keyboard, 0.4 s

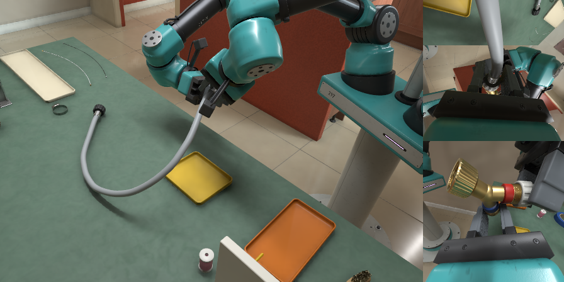R 56 445 701, 79 6 -61, -56 -34 -76, 25. L 30 402 658, -34 78 52, -71 -58 40, 33. Camera 617, 4 64 77, 100 -6 0

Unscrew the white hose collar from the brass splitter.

R> x25 L> d2 s1 k15 l28 x33
